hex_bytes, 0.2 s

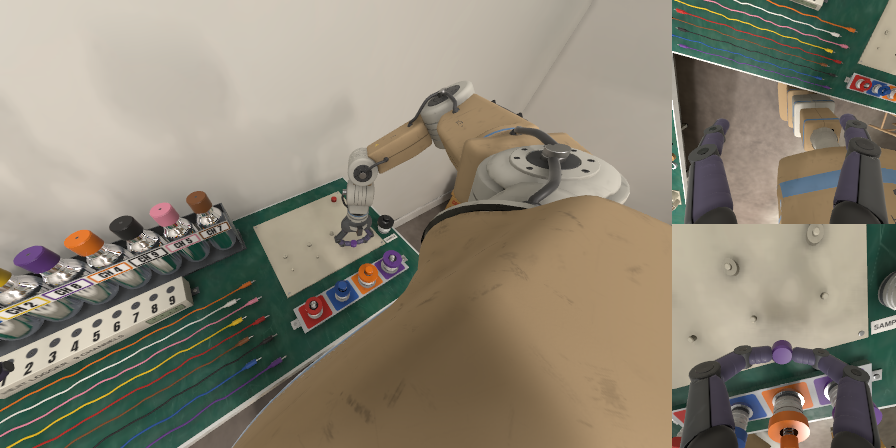R 62 628 424, 0 100 0, 98 0 20, 18, tips 0 -19 129, 0 15 130. L -330 214 -36, 0 100 0, 65 0 76, 126, tips 0 75 146, 0 -74 147. Base. Head -49 51. Camera 662, 0 77 63, 100 0 0

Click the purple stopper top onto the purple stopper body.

7488DA688800800800FAD800800800800800800800800800800800800000800800800800800800800800800800800
